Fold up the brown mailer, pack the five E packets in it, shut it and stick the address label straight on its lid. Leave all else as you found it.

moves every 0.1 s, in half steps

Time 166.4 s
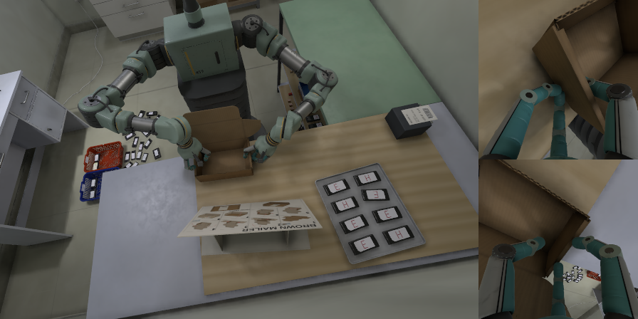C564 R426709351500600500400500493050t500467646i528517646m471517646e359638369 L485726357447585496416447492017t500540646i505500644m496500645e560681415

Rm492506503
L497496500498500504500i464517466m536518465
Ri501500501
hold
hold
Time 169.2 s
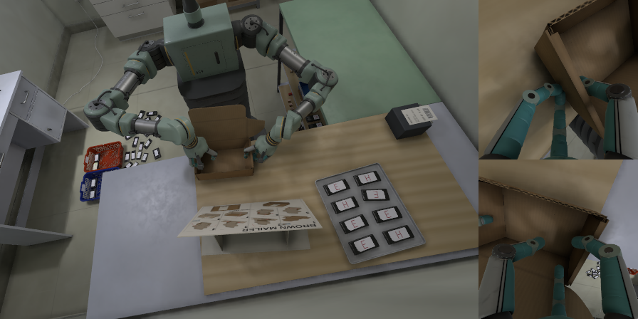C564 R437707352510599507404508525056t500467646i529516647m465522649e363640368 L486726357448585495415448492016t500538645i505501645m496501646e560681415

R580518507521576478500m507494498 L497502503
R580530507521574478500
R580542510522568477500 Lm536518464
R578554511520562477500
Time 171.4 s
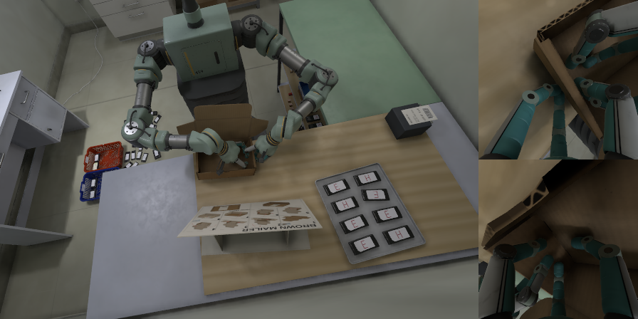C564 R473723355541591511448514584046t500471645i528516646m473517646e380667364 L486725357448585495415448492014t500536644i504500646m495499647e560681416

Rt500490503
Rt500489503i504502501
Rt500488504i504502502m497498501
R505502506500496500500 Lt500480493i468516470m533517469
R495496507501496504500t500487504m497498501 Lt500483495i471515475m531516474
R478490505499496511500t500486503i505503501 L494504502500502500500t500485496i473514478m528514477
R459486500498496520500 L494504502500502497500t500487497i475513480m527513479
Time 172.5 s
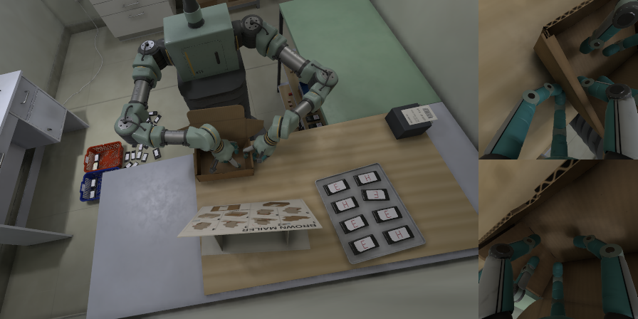C564 R461721355523597507444507583055t500461648i531518647m471516646e378658363 L486725357454588496412453492017t500539645i505501646m495501646e559678413

R432508495489498534500 L494500502504500463500m523510483
R441512496489498532500i499499500 L494500502504500461500t500487497i478508485m523509484
R453516499492498525500 L496500501504500461500
R466520499494498518500 L497502503504500466500t500488497
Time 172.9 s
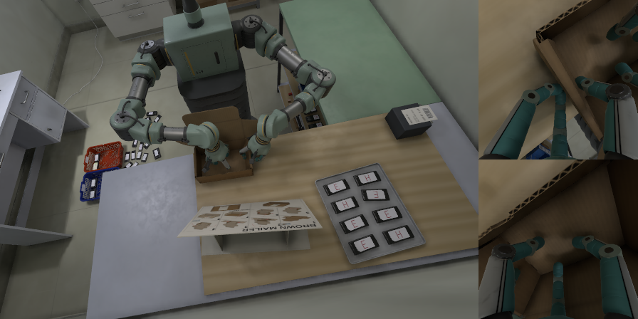C564 R450724354505600501443502582051t500467647i529517647m471517647e378652363 L485725357472596497404472491017t500538645i505502646m495502646e553671406

R479524499496500511500 L498502501503500472500t500486497i476509485m525509484
R489528499 L500504503502500480500t500487497
R496528501 L501506502502500486500
R498524501
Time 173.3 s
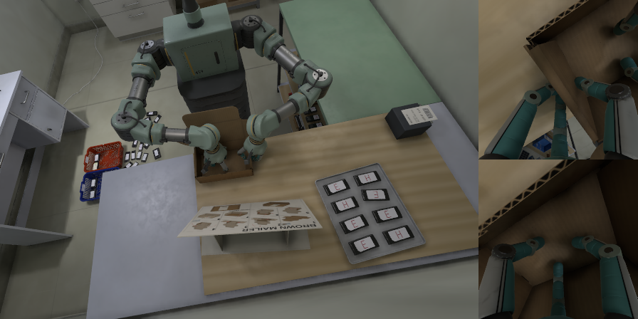C564 R447728353500600500443500582051t500467647i529517647m471517647e379653363 L485724357484599498402484491016t500537645i505502647m495502647e549667401

R500516503
hold
hold
R498514501 L504508502501498502500t500484496i473511479m529511478
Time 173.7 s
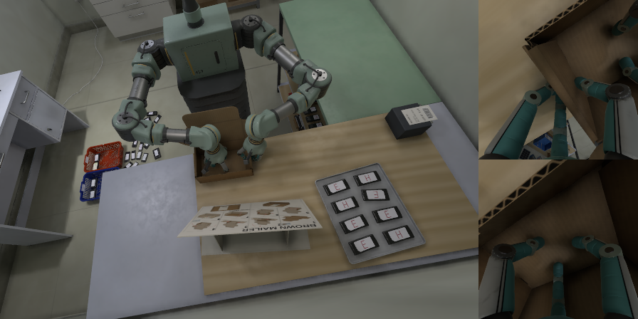C564 R447729353500600500443500582051t500467647i529516646m471516646e379654363 L485724357485599498401485491016t500536645i505502647m495502647e549667401

R498518501 L504506502501498504500t500474491i464516465m538517464
L505504503500498510500t500473490i462517462m539517461
Ri499500501 L507502502500498516500t500471489i461518461m540518460
R498518501 L508500504499498527500
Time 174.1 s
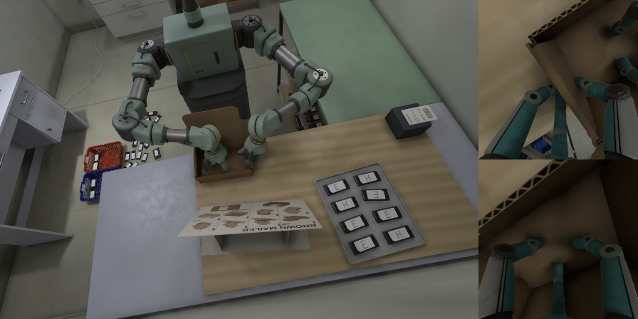C564 R447729353500600500443500582051t500467647i529517646m471517646e379654363 L485724357480598498402480491015t500536645i505502647m496502647e551668403

L508498504498498535500
Rm501499501 L508498504497498541500
Ri498499501 L507496502495498542500
L507496502494498538500t500474489i460517461
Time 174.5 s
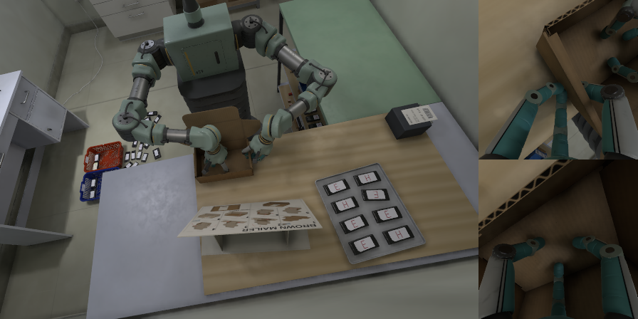C564 R447729353500600500443500582051t500467646i529517646m471518646e379654363 L486725357461592496408461490012t500529644i505504647m496504647e557675410

L504494502495500532500i460516461m539516461
L503492500496500527500t500475488
Rm501498501 L503492500498500522500
hold
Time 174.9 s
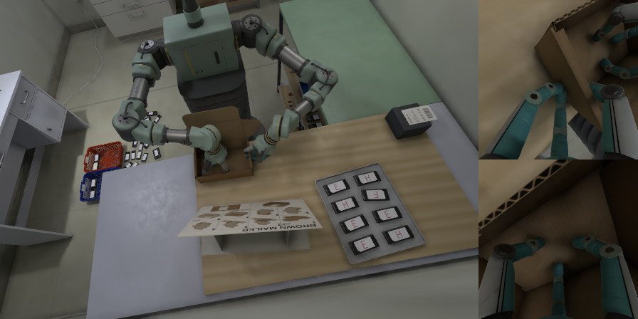C564 R447729353500600500443500582051t500467647i529517646m471517646e380654363 L486725357452587495413451490012t500531645i505503647m496503647e560679414

hold
hold
hold
Ri498499501m501498501 L501492502498500510500
Ri498498502 L500492500499500506500
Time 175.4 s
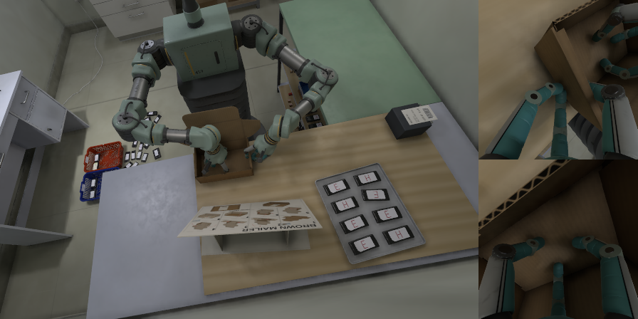C564 R447729353500600500443500582051t500467647i529517646m471517646e380654363 L486725357452587495413452490012t500531645i505503647m496503647e560679414

L498492501499500496500
L497494500502502486500
Rm502498501 L496494501502502478500
Ri498499501 L496496501504502473500
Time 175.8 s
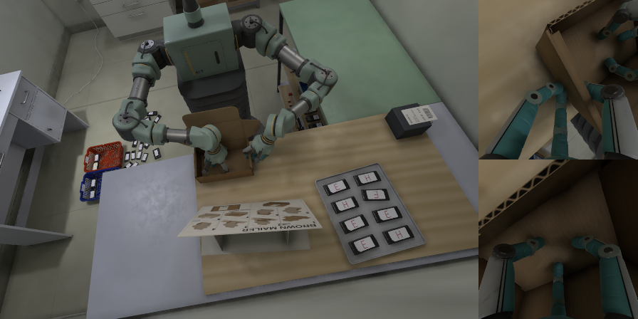C564 R447729353500600500443500582050t500467647i529516647m471516647e380654363 L486725357461592496408461490012t500529644i505504647m496504647e557675410

L494498502503500469500
R498520501 L494500502504500466500
L496502501504500466500
L496504501504500466500t500478490
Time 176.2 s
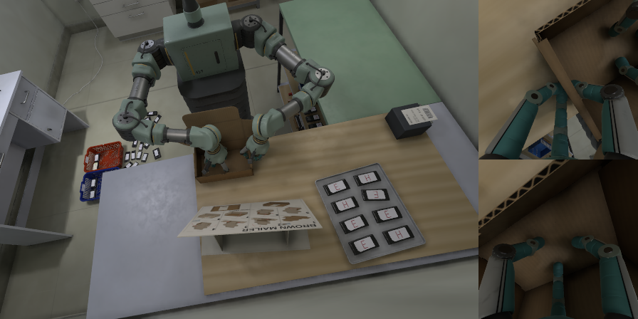C564 R447729353500600500443500582050t500467647i529516647m471516647e380654363 L486724357479598498403479490011t500527643i505505647m496505647e552668403

L496506501503500472500
L498508501502500480500
Ri497500501 Lt500480491
L501510502
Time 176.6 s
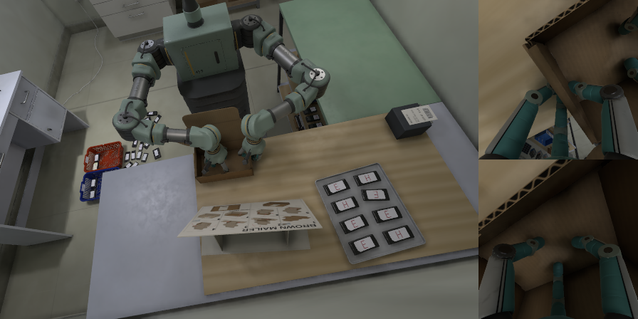C564 R447729353500600500443500582050t500467647i529516647m471516647e380654363 L485724357492600498401492489010t500525642i505505646m496505647e547664399

hold
L501510502502500499500
Ri497500500m502499500
hold
Lt500490497i477509484m523509484
L501508502t500501500i499500500m501500500
L501506502i501499500m499499500
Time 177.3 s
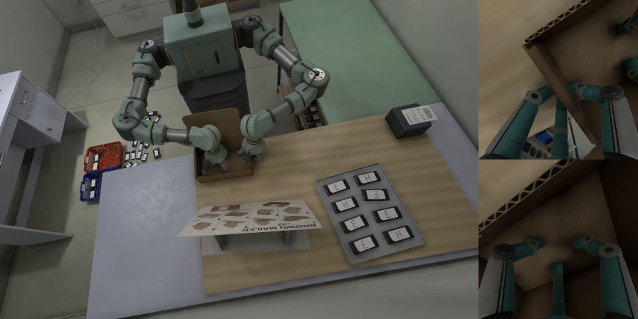C564 R447729353500600500443500582050t500467647i529516646m471517646e380654363 L485724357492600499401492489011t500526643i506505647m495505647e546664399

Ri497500501m502499501 L501504502t500502500i502499500m498499500
R498512501 L500496500t500503500i502498499m498499499e495504497
R497498503 L497488500500500497500t500509501i508493499m492493499e493498495
R497470503499498498500 L492474499t500521503i520485499m481485499e486486488
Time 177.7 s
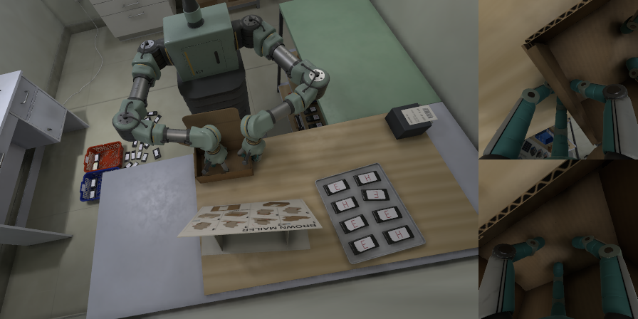C564 R447729353500600500443500582050t500467647i529517647m471517647e380654363 L485724357493600499401493489017t500531643i509502646m492502647e546664399

R495434504499496498500i497500500 L484456500501500494500t500517503i521483500m479482500e479474483
R488404502499484498500i500500499m500500499 L482440499501500494500t500509502i515486500e478460482
R474396500499464498500i502500499e491454505 L481426502t500499501m492492500e476452483
R460408499500442500500e467430514 L481426502499500496500t500495501i502496500e477450488
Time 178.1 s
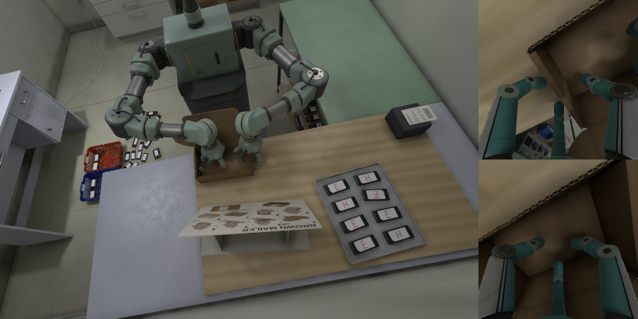C564 R446717353500600500436500577048t500467647i527516647m473516647e377646364 L483716357496600500401496489057t500546646i528485646m472485647e544658397

R449422495500426500500m499501500 L477428500499500496500t500494500e471452483
R443440492500416500500 L473444499501500494500t500493500
R441460494500412500500 L468466498501500494500t500493500
R441476494500410500500 L473484499501500494500t500493500
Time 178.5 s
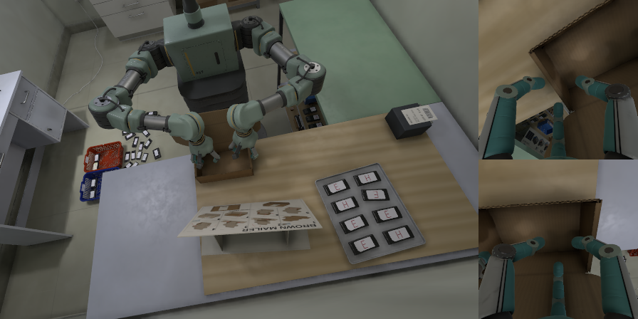C564 R437706352500600500409500541050t500467647i528517646m472517647e369636367 L479706356499600500401498489053t500538646i528484646m471484647e539651394

R442490495500414500500 L482494499t500495500
R451498496500426500500
R463500499500444500500
R477500500498464501500
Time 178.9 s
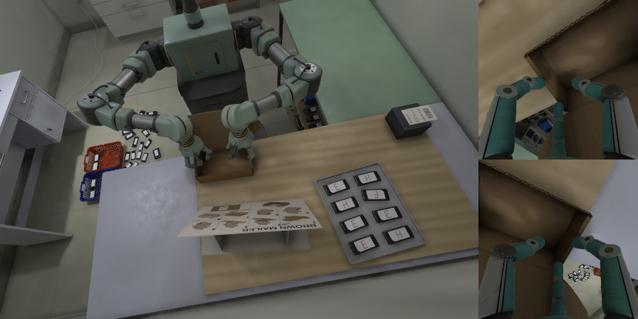C564 R429705351501600500400501498050t500467647i528517646m472517647e361634370 L477706356500600500401500489050t500533646i528484646m471484647e537650393

hold
R497500503498492501500
hold
R500498503
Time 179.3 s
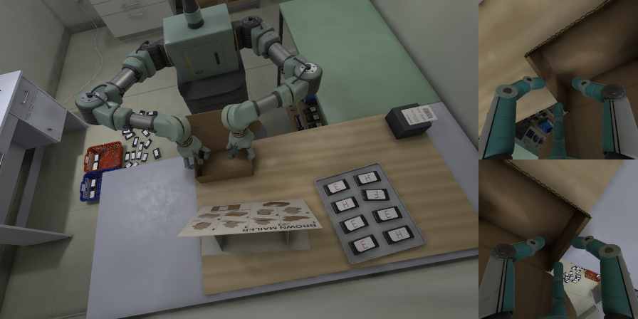C564 R427706351500600499401500490050t500467647i528517646m472517647e360633370 L477706356500600500401500489050t500533646i528484646m471484647e537650393

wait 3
R503496503
L501498504
hold
hold
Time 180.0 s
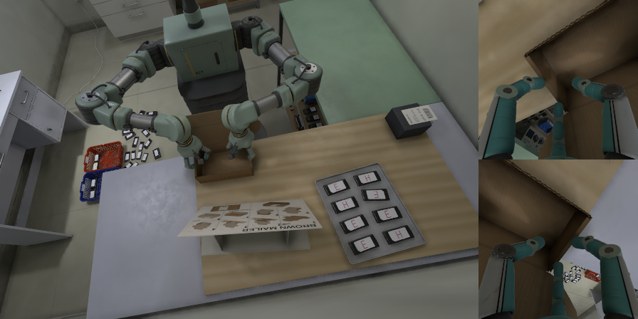C564 R427705351500600499401500490050t500467647i528517646m472517647e361633370 L477706356500600500401500489050t500533646i528484646m471484647e537650393

hold
R501502502 L500502503
R503508503 L500508503
R503516503 L500516503
R503522503 L500522503
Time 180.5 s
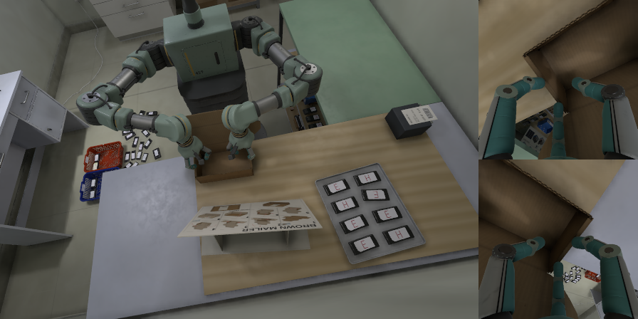C564 R428707351500600499401500490050t500467647i528517646m472517647e361634370 L477707356500600500401500489050t500533646i528484646m471484647e537651393

R501526502 L500524503
R501526502 L500524503
R500522500 L500526503
R500524500m499500501 L500528500i500499501
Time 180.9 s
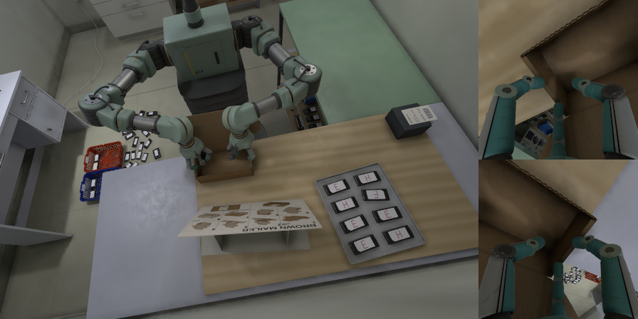C564 R428709351500600499401500490050t500467647i529517646m472517645e362636369 L477709357500600499401500489050t500533646i529484646m472484645e537653393

R499524498 L500528500m499499502
Ri499500501 Lm499498502
Li499499502m499498503
Ri499500502m498500503
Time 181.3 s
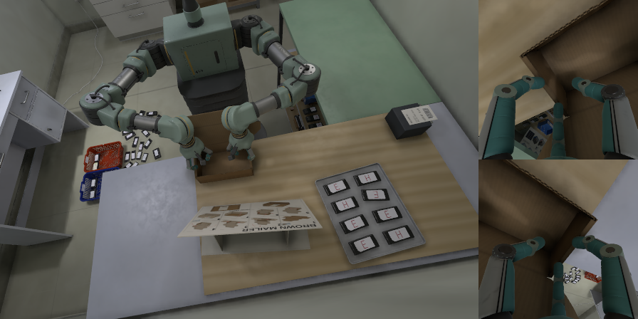C564 R428709351499600499401499490050t500467647i529517646m472517645e362636369 L477709356501600499401501489050t500533646i529484645m472484645e536653392

Lm498498503
L501526502503500503500i499499502m498498503
R497524500503500497500m498500503 Lm498498503
Rm498500503 Lm498498504
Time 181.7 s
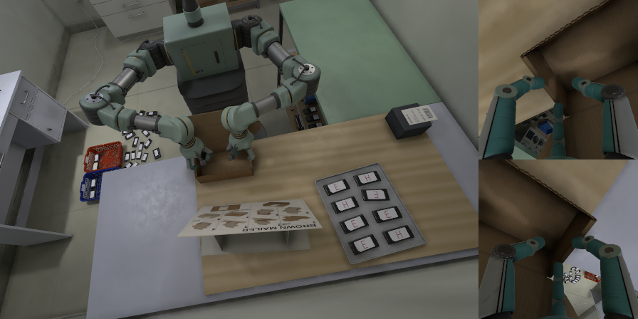C564 R428709351499600499401499490050t500467647i528517646m472517646e362636369 L477709356501600499401501489050t500533646i529484646m472484645e536652392

Ri500500502 Li499498503
Rm498500503 L501528502
R498516501 L501520502
R496502501 L501506502m498497503
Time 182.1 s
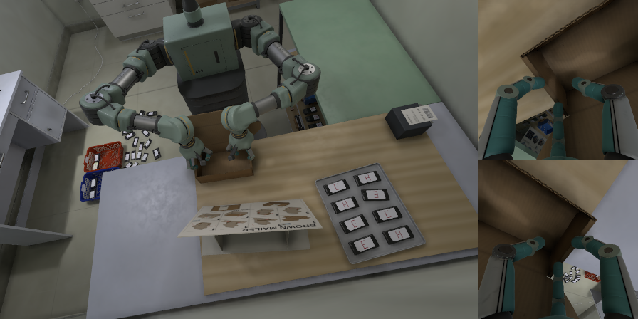C564 R428709351499600499401499490049t500467647i528516647m472516646e362636369 L477709356501600499401501489050t500533646i528484647m472484647e536652392

R490474500m497500503 L510480500503498503500i500498501
R480438501 L524448498501492502500m497498502
R457406501m498501501 L557428498500478503500
R428394504i500500499m501500498 L597424502498462501500i501501499m500501498
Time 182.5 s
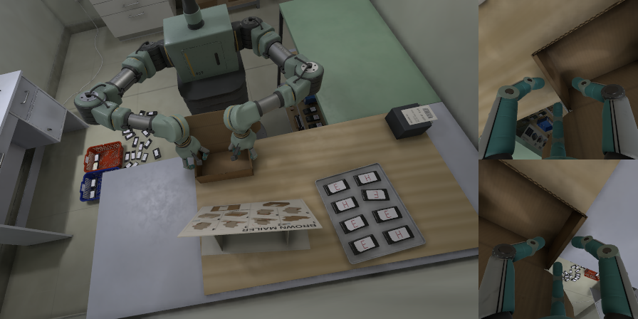C564 R425702350500600500401500490051t500467647i529517648m469516649e359631371 L480703355501600501401501485052t500533646i528482648m470482649e539648394

R403402501m502500498 L631442500498448501500m502502498
R388416495 L650458495500440500500e580490561
R378432488 L657470484500434500500
R369448484 L657480479500428500500
